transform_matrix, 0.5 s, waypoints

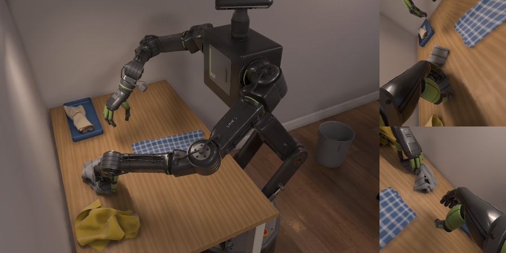R 469 -187 904, 0 -1 -100, 98 20 0, 45, tips 15 17 124, 21 77 126, 4 77 125, -13 77 122, -28 80 109. L 582 46 800, 15 -2 -99, -1 100 -2, 44, tips 15 -17 125, 21 -76 125, 4 -76 125, -13 -77 121, -27 -79 109. Base. Camera 622 916 1672, -31 -73 -60, -91 42 -4
right matrix: -0.202 0.979 0.005 0.469 0.979 0.202 -0.009 -0.187 -0.009 0.003 -1.000 0.904; gripper: 0.045; thumb: 0.015 0.017 0.124; index: 0.021 0.077 0.126; middle: 0.004 0.077 0.125; ring: -0.013 0.077 0.122; little: -0.028 0.080 0.109
left matrix: -0.989 -0.012 0.149 0.582 -0.014 1.000 -0.015 0.046 -0.148 -0.017 -0.989 0.800; gripper: 0.044; thumb: 0.015 -0.017 0.125; index: 0.021 -0.076 0.125; middle: 0.004 -0.076 0.125; ring: -0.013 -0.077 0.121; little: -0.027 -0.079 0.109
base: 0.000 0.000 0.000

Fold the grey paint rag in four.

right matrix: -0.202 0.979 0.005 0.469 0.979 0.203 -0.009 -0.187 -0.010 0.003 -1.000 0.903
left matrix: -0.987 -0.005 0.163 0.587 -0.008 1.000 -0.019 0.046 -0.163 -0.020 -0.986 0.799
